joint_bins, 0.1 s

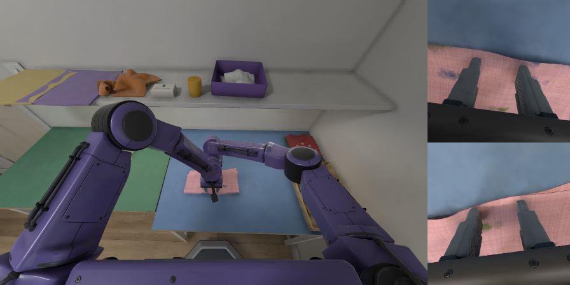R joints 76 9 76 70 -71 -85 -90, 509 5 21, -4 0 -100, -4 -100 0, 46. L joints 116 -12 31 100 -49 -32 85, 405 10 25, 3 0 -100, 3 100 0, 46. Torso joints 764. Base. Head 0 50. Camera 127 0 715, 64 0 -77, 0 -100 0

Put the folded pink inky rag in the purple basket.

128 128 128 128 127 129 128 126 128 127 127 128 128 129 128 125 127 128 128 128 128 128
